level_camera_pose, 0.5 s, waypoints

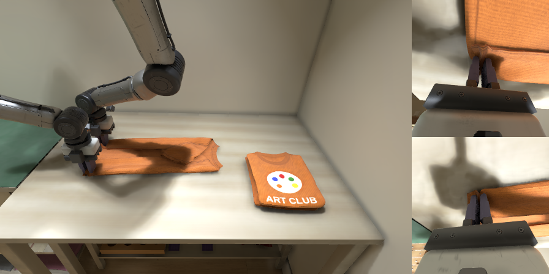R -383 511 683, 0 100 0, 100 0 6, 5. L -375 510 536, 1 100 0, 100 -1 5, 9. Base. Camera 1308, 2 57 82, 100 -3 0
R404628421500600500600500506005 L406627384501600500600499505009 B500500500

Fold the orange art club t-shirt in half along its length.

R405627421500600500600500506006 L407626384500600500600500505000
